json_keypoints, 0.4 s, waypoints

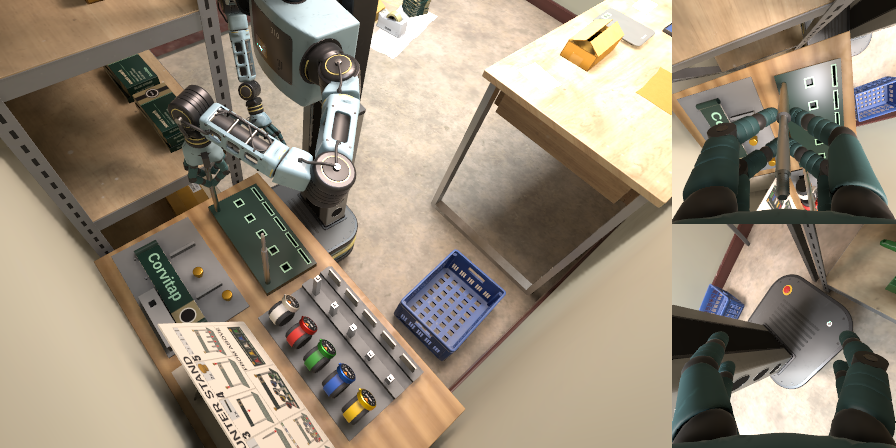R 63 -168 591, 6 61 -79, 63 -64 -45, 112, tips 19 -66 131, 19 66 131, -19 66 131, -19 -66 131. L 414 206 1044, 0 0 -100, -97 24 0, 9, tips 19 12 130, 19 -13 130, -19 -6 128, -19 6 128. Base. Camera 589 856 1880, -36 -39 -85, -82 57 9
{"right": {"points": [56.0, -241.2, 686.0, 21.4, -126.0, 620.6, 103.8, -210.1, 561.6], "thumb": [18.6, -66.0, 131.1], "index": [18.6, 65.9, 131.1], "middle": [-18.6, 65.9, 131.1], "ring": [-18.6, -65.9, 131.1]}, "left": {"points": [414.0, 206.2, 1164.0, 400.1, 209.5, 1044.0, 428.2, 202.7, 1044.1], "thumb": [18.7, 12.0, 130.4], "index": [18.6, -13.2, 130.1], "middle": [-18.6, -6.2, 127.7], "ring": [-18.6, 5.8, 127.8]}, "base": [0.0, 0.0, 0.000]}

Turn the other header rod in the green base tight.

{"right": {"points": [56.3, -240.9, 686.0, 21.9, -125.8, 620.5, 104.3, -209.9, 561.6], "thumb": [18.6, -65.8, 131.2], "index": [18.6, 65.7, 131.2], "middle": [-18.6, 65.7, 131.2], "ring": [-18.6, -65.7, 131.2]}, "left": {"points": [428.5, 193.4, 1164.4, 425.5, 203.0, 1044.4, 430.9, 183.8, 1044.4], "thumb": [18.6, 2.0, 126.4], "index": [18.6, 1.3, 124.2], "middle": [-18.6, 1.0, 124.5], "ring": [-18.6, -1.1, 124.6]}, "base": [0.0, -0.1, 0.000]}
